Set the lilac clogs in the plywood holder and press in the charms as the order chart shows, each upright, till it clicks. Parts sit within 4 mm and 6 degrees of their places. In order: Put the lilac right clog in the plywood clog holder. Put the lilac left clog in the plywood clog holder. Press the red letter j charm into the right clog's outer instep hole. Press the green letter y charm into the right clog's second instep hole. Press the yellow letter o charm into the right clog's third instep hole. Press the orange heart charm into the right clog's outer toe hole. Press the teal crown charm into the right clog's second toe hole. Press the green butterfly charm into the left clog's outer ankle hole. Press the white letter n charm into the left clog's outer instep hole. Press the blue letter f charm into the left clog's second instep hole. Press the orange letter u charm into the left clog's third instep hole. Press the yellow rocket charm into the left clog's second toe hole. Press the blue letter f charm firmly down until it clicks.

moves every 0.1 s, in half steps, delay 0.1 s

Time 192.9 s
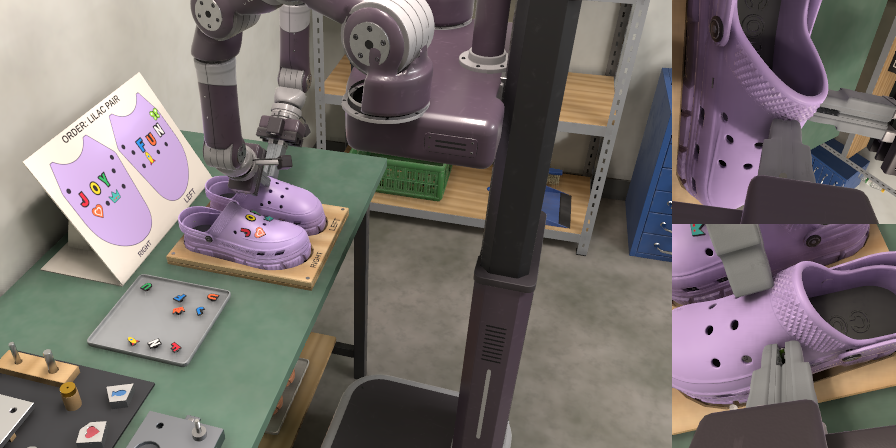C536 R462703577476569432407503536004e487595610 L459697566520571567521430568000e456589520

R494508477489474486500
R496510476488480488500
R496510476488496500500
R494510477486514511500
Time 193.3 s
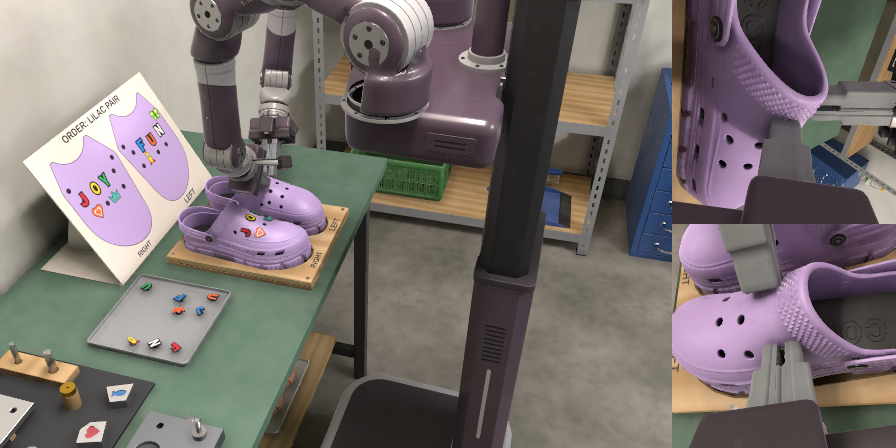C536 R462702577493566425403513521004e484599610 L459697566520571568521430568000e456589520

R494510477482520514500
R494510477480516512500
R494508479474504505500
R496508480469492500500
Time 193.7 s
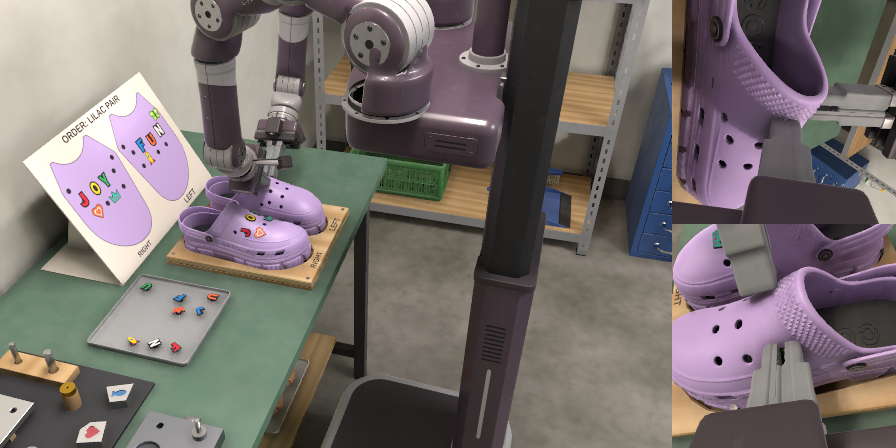C536 R462703577480556420405508529004e487603614 L459697566520571568521430568000e456589520

R497510484468492502500
R499510486470498504500
R499508486480502504500
hold
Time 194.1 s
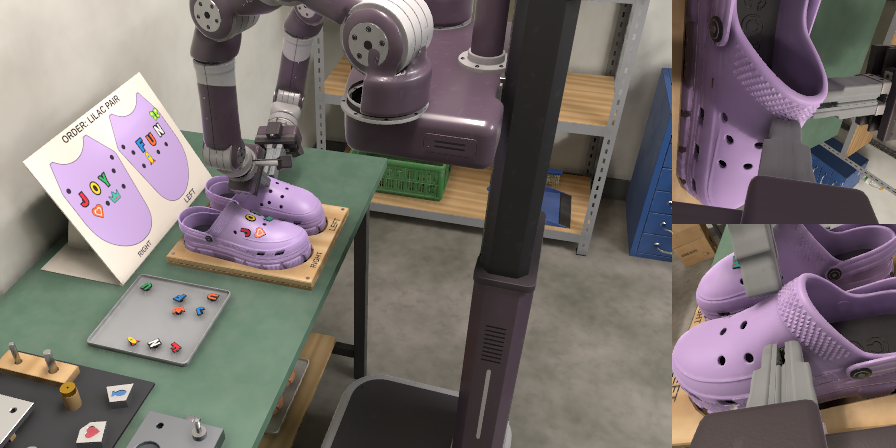C536 R462703577483537409403513523004e491617615 L459697566520571568521429568000e456589520

hold
L497512505
L499510504
R499502496 L499502496
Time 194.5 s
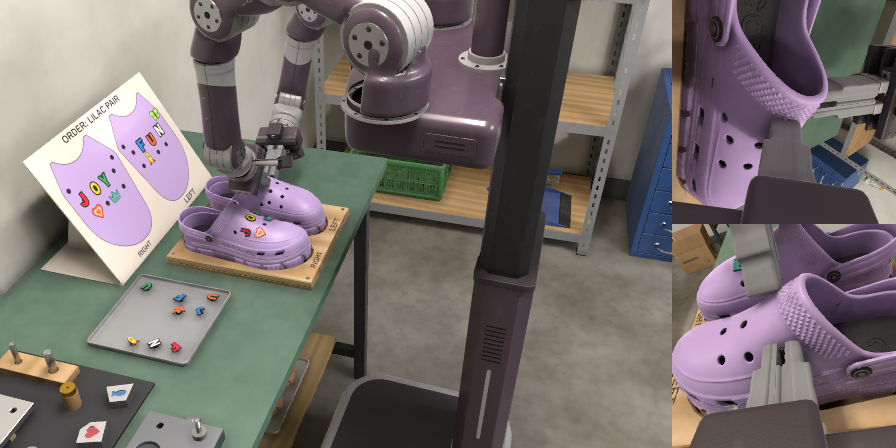C536 R462703577483536408403512523004e492619616 L459697566520571568521429568000e456589520

R501496508 L499490484
R506486521502510500500 L494484467501500508500
R514472530504520501520 L487480452508502519523
R520454521511526506500 L481472441512514542500
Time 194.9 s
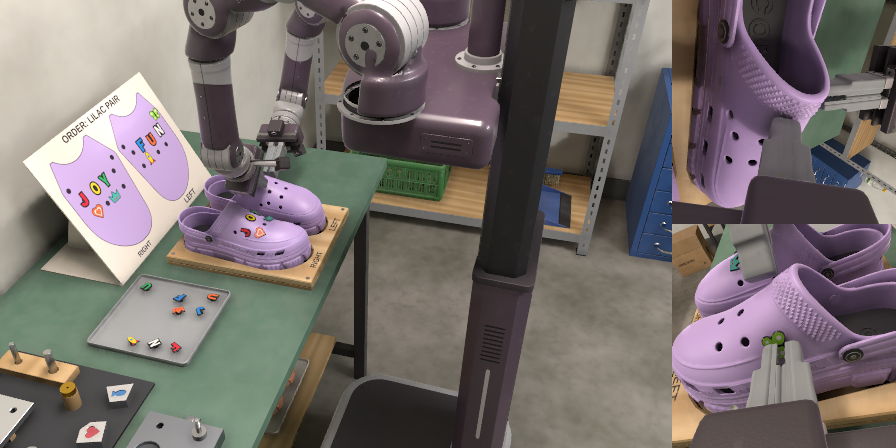C536 R462702580479537409405513528009e493617618 L457695562517571568524430567000e456587518

R522440510522530508500 L474462436515526566500
R539444511531532504500 L467468433509532582500
R555460522534534498500 L464482429502532585500
R561484529535530491500 L464492429492532585500
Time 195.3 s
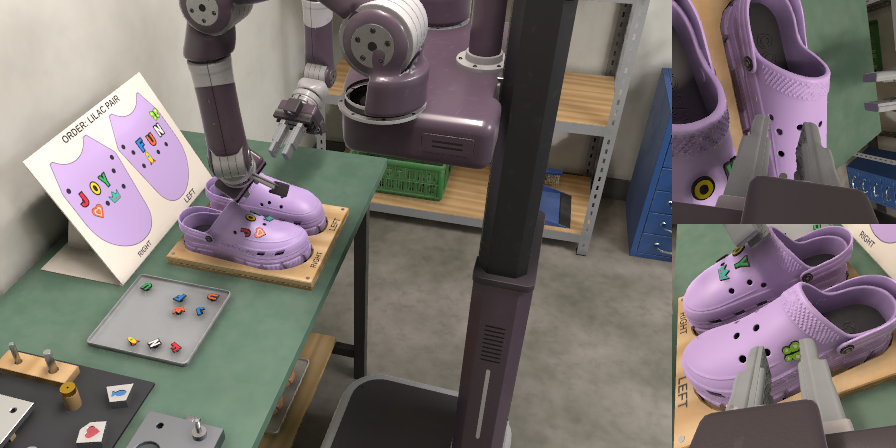C536 R471691585456552427415501553024e500592625 L451688546493569572571452552023e457580503

R557504532533522490500 L467496433481532585500
R550512527528514489500 L470500437471536581500
R539512521524508489500 L470504439461540575500
R523508512515502493500 L470506439452544568500
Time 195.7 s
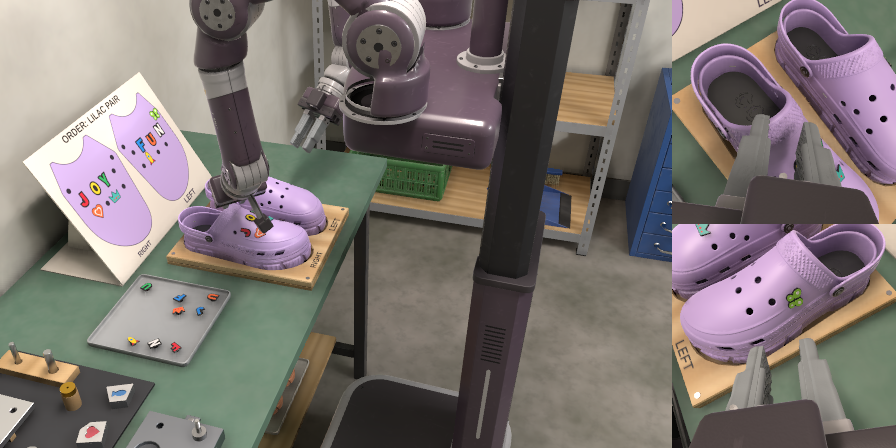C536 R480692591451567444422496562024e506585627 L445688534472571565593502537023e462579496

L472510440446548559500e515484493
R502500500502500500500 L473512442441554552500
R500500498 L473516442437556544500
L473520442436560537500
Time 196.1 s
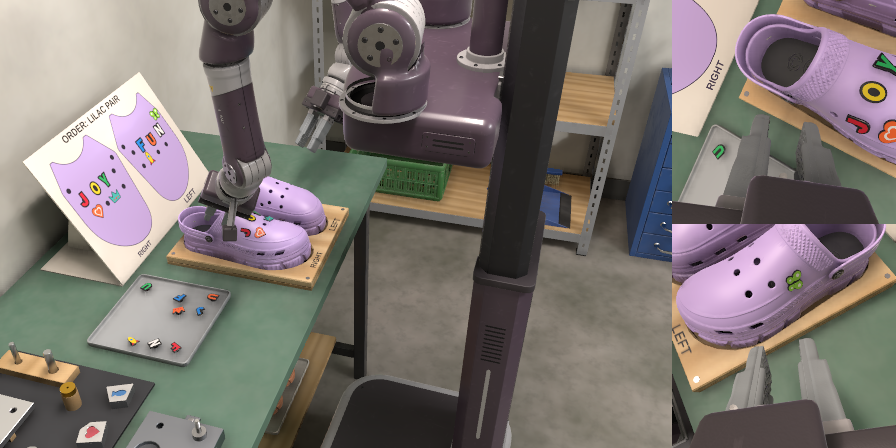C536 R482693592452571447422494562024e507583627 L439690522462579547588547492023e465576493

L473522442435562531500
L472526440433566525500
L472528440434568519500
L472530438437570512500
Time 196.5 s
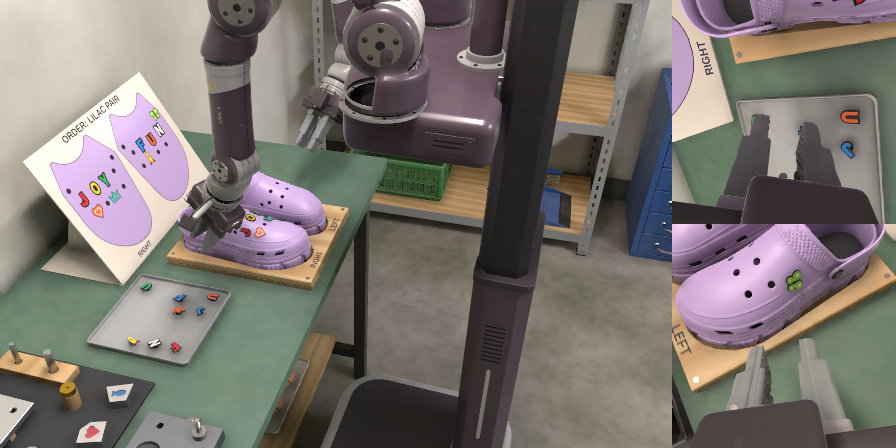C536 R482693592452571448422494562024e507583626 L432696509462590523556542429023e469577492

L470532437442566503500
L469534435458542483500
L469536435476514468500
L470530439485498466500
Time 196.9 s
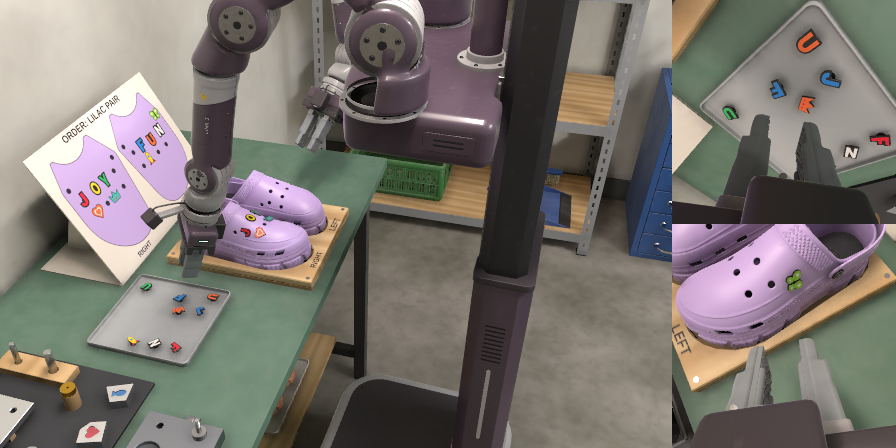C536 R482693592452571448422494562024e507583626 L427703497472596507531515406023e468582491

L477522455492494479500
L484514470496492489500
L491508475497492493500
L492508477499494492500
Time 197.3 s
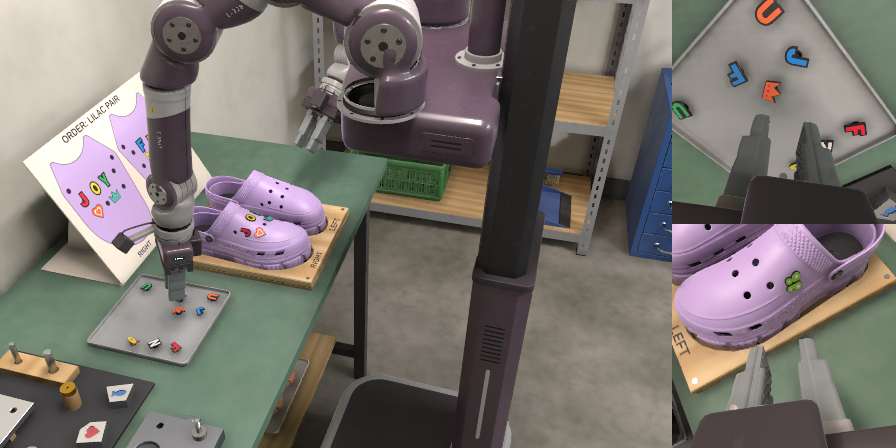C536 R481693592452571448422494562024e507583626 L423708488487599501537506407023e447584487

L490510480499494494500
L488512480499492494500
L486512478499492494500
L489514474499492492500e460512481
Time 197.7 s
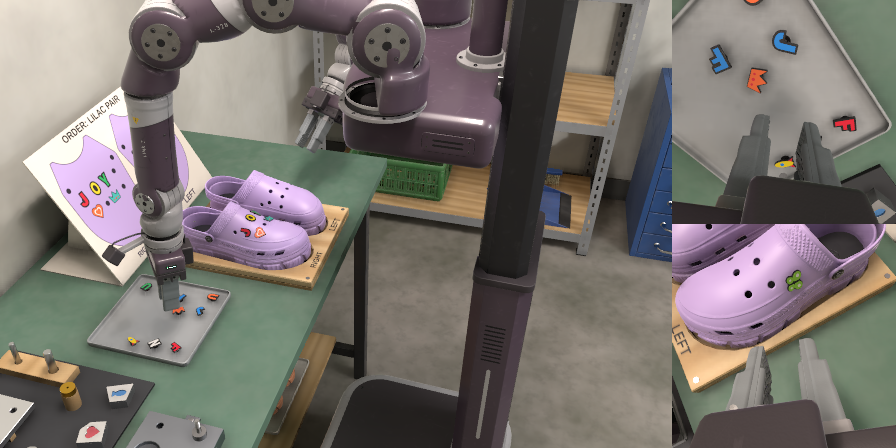C536 R482693592452571448422494562024e507583626 L420710484492600500542503409023e439586484

L488516468500492492500e475518474
L485518464501490494500
L479518463503490495500
L477518466503490495500
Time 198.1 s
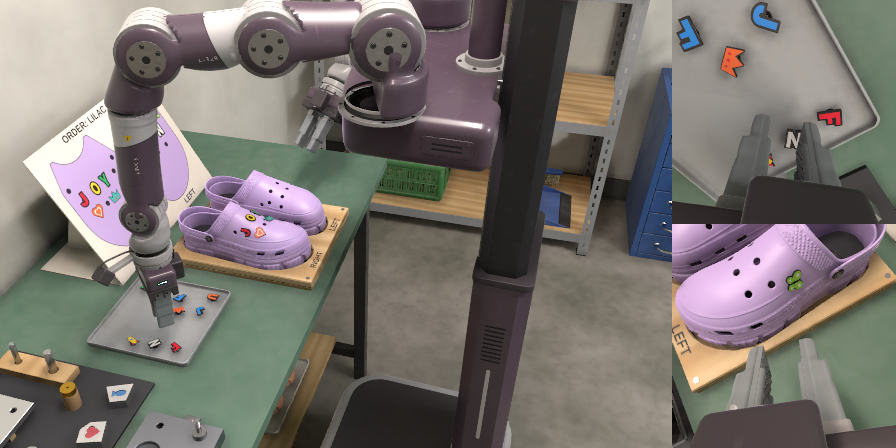C536 R482693592452571448422494562024e507583626 L418714478497600499548501412023e436589480

L484518468501492496500
L490510480
L497502493498498500500
hold
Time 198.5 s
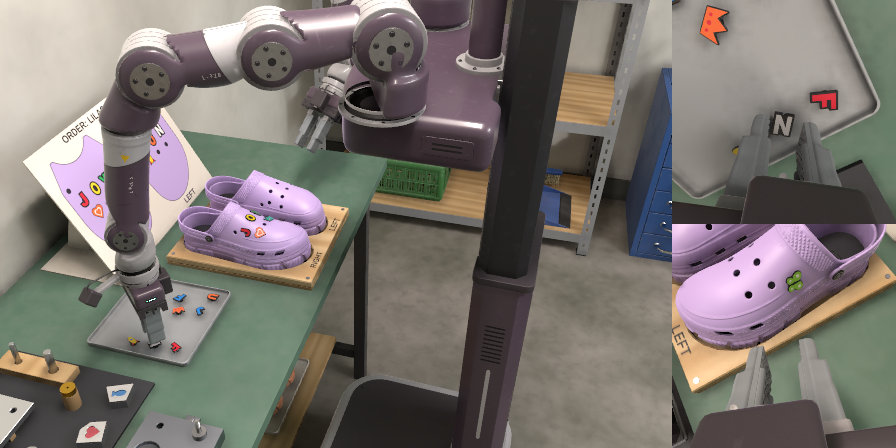C536 R482693592453571448422494562024e507583626 L415717472500600501552500414023e437594474

hold
L502498500500500500500
hold
hold
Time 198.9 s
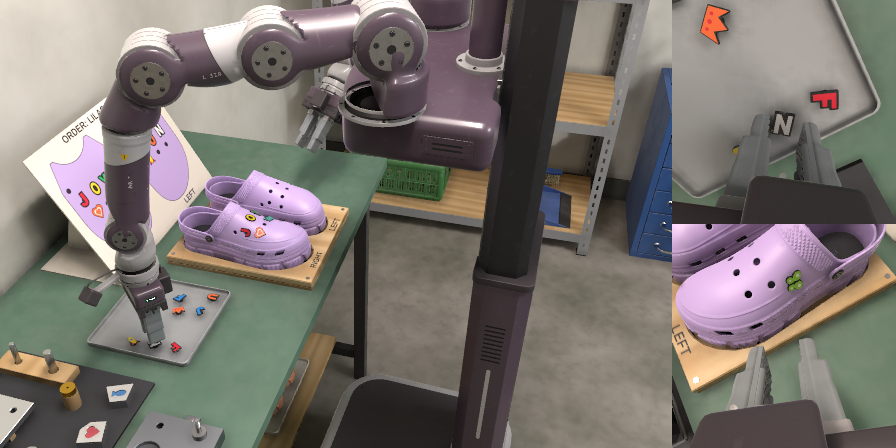C536 R482693592452571448422494562024e507583626 L415717472500600500552500415023e437594475

hold
hold
L502498502
R504498499 L503498504
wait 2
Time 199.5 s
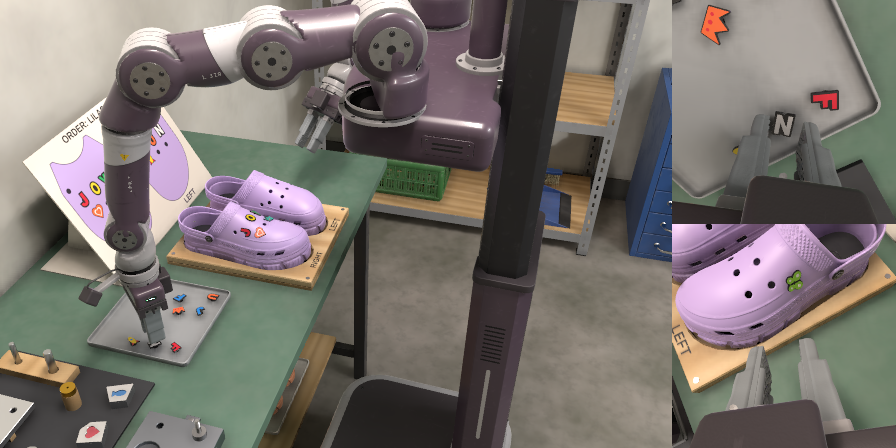C536 R482693592452571448422494562024e507583626 L415717473500600500552500415023e437594475

R502500500 L502500500500500500503
L502512498
L502524498
L502526498
